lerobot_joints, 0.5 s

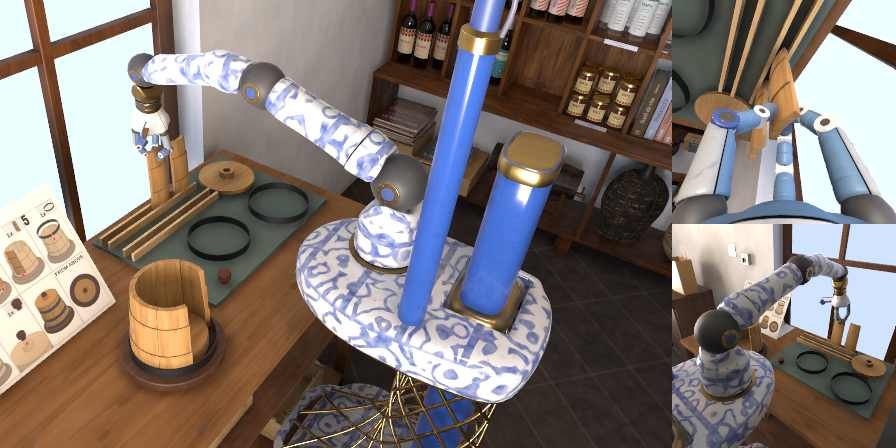R joints 2 67 2 40 -11 66 3, 732 -50 177, 11 -14 -98, 99 0 11, 3, tips 0 -16 145, 5 3 145, -4 3 146. Torso joints 591. Base. Camera -247 978 1049, 32 -73 -61, -88 -47 10
{"j1.pos": 2.0, "j2.pos": 67.4, "j3.pos": 2.2, "j4.pos": 40.1, "j5.pos": -11.0, "j6.pos": 66.4, "j7.pos": 3.3, "grip.pos": 2, "thumb_x.pos": 0.0, "thumb_y.pos": -16.4, "thumb_z.pos": 145.2, "index_x.pos": 5.1, "index_y.pos": 3.3, "index_z.pos": 145.5, "middle_x.pos": -4.2, "middle_y.pos": 3.4, "middle_z.pos": 145.8, "t1.pos": 590.8, "forward.pos": 0.0, "left.pos": 0.0, "turn_left.pos": 0.0}

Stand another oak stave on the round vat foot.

{"j1.pos": 0.8, "j2.pos": 54.5, "j3.pos": 2.8, "j4.pos": 56.2, "j5.pos": -11.3, "j6.pos": 63.8, "j7.pos": 2.3, "grip.pos": 31, "thumb_x.pos": 0.0, "thumb_y.pos": 16.5, "thumb_z.pos": 123.2, "index_x.pos": -30.9, "index_y.pos": -17.8, "index_z.pos": 105.4, "middle_x.pos": 32.8, "middle_y.pos": -18.6, "middle_z.pos": 103.7, "t1.pos": 590.9, "forward.pos": -0.1, "left.pos": 0.0, "turn_left.pos": 0.0}
